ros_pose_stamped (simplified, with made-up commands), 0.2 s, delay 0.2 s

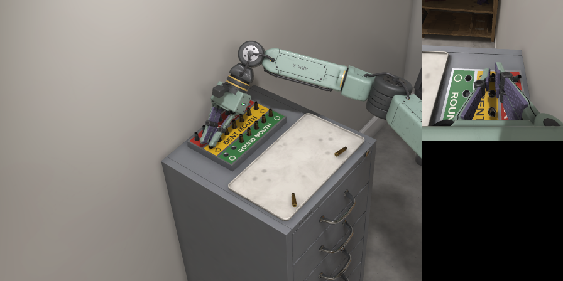R 865 92 832, 4 72 -70, 100 0 6, 9. Base. Camera -59 950 1998, 54 -50 -68, -74 -66 -10
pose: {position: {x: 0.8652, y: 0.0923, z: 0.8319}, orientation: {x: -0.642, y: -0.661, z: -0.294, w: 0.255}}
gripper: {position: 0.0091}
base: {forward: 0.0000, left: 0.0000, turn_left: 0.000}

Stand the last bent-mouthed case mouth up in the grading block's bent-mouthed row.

pose: {position: {x: 0.8653, y: 0.0923, z: 0.8321}, orientation: {x: -0.642, y: -0.661, z: -0.294, w: 0.255}}
gripper: {position: 0.0192}
base: {forward: -0.0001, left: 0.0000, turn_left: 0.000}
